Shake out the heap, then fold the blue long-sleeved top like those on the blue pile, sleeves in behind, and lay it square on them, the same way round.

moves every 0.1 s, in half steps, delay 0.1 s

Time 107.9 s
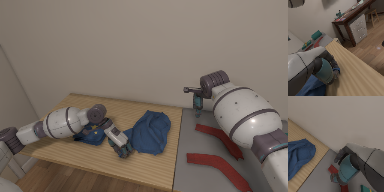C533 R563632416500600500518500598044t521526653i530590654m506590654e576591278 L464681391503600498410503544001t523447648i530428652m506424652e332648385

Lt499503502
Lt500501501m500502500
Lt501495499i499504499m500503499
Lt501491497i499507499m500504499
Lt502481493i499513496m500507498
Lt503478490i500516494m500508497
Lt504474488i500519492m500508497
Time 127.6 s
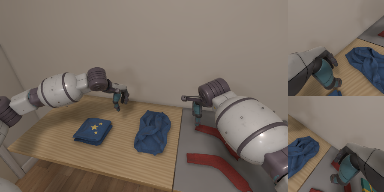C533 R558634405500600500519500598049t521524653i530593654m506593654e580592268 L462636438499600503456503410048t521476653i530408655m505408655e339608392

R471502509e494490510 L459492483496520500500
Re497492506 L480496493497510499500m500499499e475498491
hold
R504504500 L503500501
hold
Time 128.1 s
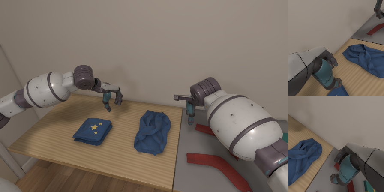C533 R552635407499600500518500598050t521523653i530593654m506593654e579591271 L453634435501600500444501417049t521477653i530407655m506407654e329609388

hold
hold
R500496500 L498500501
R500496500
hold
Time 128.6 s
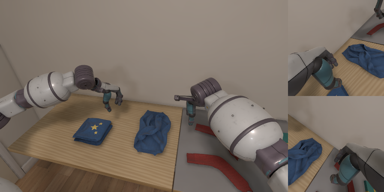C533 R553635407499600500518500598050t521523653i530593654m506593654e579591271 L454635435500600500444500417050t521477653i530407655m506406654e329609388

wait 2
R498500501
R494502501500502504500
R485504501500504509500
R478504501501504515500e501500497
R470504503503506521500e501500497
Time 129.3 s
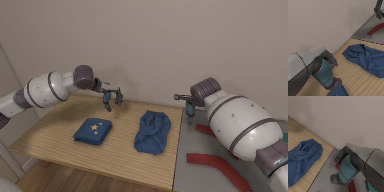C533 R551635407496600500519501598050t521523653i530593654m506593654e579591271 L454635435500600500444500417050t521477653i530407655m506406654e329609388

R461504503504510528500e501500497 L499500498
R454504502502510533500e503506496
R447500504501512540500e503506494
R444500505502516545500e503506496
R439496506499518548500e503506496
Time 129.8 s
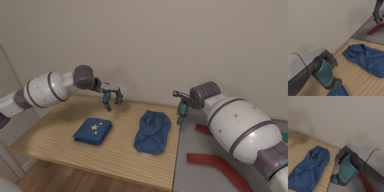C533 R538635408469595503527505596050t521523653i530593654m506593654e580592270 L453635435500600500444500417050t521477653i530407655m506406654e329609388

R437488505498520556500e504512495
R437482505497524561500e504512495
R440480507492528566500e504514495
R443472508490530569500e503508494
R448468510485530574500e503508494
